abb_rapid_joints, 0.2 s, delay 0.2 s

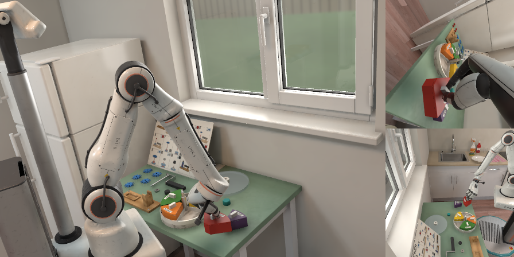R joints 12 20 140 -87 -60 -3, 452 101 120, 49 20 -85, -30 95 5, 0, tips 21 52 176, 23 81 178, 9 62 94, -14 58 83, -30 58 75. Torso joints 574. Base. Camera -69 -1045 957, 37 86 -36, 88 -44 -15
MoveAbsJ [12.4,20.3,140.4,-87.0,-59.5,-2.5], vmax, fine, tool0;
g_MoveTo 0.0;
Set_thumb [21.3,52.2,176.2];
Set_index [22.7,80.7,177.8];
Set_middle [8.8,62.5,94.1];
Set_ring [-13.8,57.6,83.1];
Set_little [-30.3,57.7,75.0];
Set_torso [574.3];
Set_base [0.0,0.0,0.0];

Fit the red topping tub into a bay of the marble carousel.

MoveAbsJ [1.7,12.7,139.5,-77.5,-49.7,7.3], vmax, fine, tool0;
Set_thumb [23.3,68.3,170.8];
Set_index [24.8,64.7,172.2];
Set_middle [8.8,63.1,89.6];
Set_ring [-14.6,60.3,79.1];
Set_little [-30.6,59.4,72.4];
Set_base [0.2,-0.1,0.0];
